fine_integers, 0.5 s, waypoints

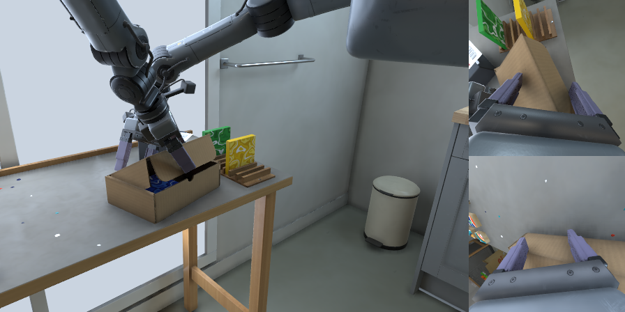R 612 12 51, -6 45 -89, -1 -89 -45, 80. L 468 -11 123, -9 -54 -84, -79 55 -26, 94. Base. Camera -47 564 410, 51 -78 -36, -83 -55 3
61150,1185,5124,-26706,-121,818,7958,46763,-1084,12346,11817,-24625,6585,9400,0,0,0

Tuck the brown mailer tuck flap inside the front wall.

60975,1221,5107,-26706,-289,946,7958,48537,-1587,10746,14783,-27064,3043,9400,19,32,0
